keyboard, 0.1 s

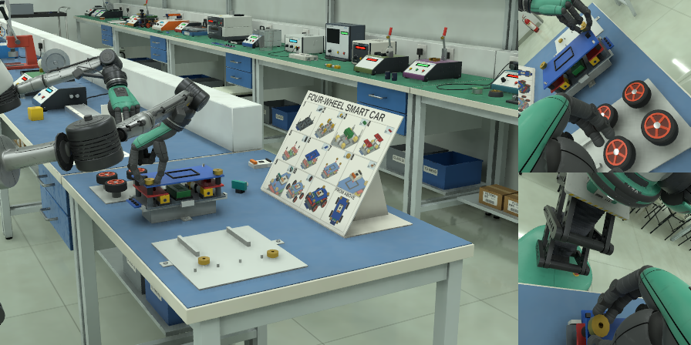R -261 470 1641, 0 100 0, -100 0 3, 20, tips 15 29 124, 24 64 125, 6 63 125, -10 40 66, -21 39 59. L -394 446 1998, 0 100 0, -45 0 89, 31, tips 15 -23 124, 24 -70 125, 6 -70 125, -10 -40 66, -22 -39 60. Base. Camera 583, 0 27 96, 100 1 0

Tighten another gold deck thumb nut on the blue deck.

R> e11 x17 thumb 0 6 -2 index -1 -3 -1 middle 0 -3 -1 ring 0 0 -1 little 0 0 -2 L> x1
